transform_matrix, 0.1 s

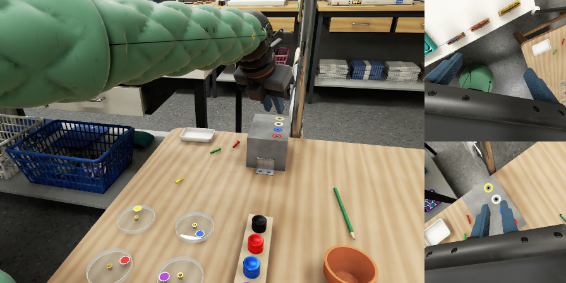R 935 -552 135, 54 13 -83, 27 -96 3, 20. L 865 -97 356, 0 0 -100, 0 -100 0, 110. Camera 444 -994 407, 51 71 -49, 81 -59 -3
right matrix: 0.796 0.271 0.541 0.935 0.239 -0.962 0.130 -0.552 0.556 0.026 -0.831 0.135; gripper: 0.020
left matrix: 1.000 0.001 -0.001 0.865 0.001 -1.000 0.003 -0.097 -0.001 -0.003 -1.000 0.356; gripper: 0.110

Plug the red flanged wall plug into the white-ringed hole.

right matrix: 0.865 0.284 0.412 0.928 0.275 -0.958 0.083 -0.529 0.419 0.041 -0.907 0.158
left matrix: 1.000 0.001 -0.001 0.864 0.001 -1.000 0.002 -0.096 -0.001 -0.002 -1.000 0.356
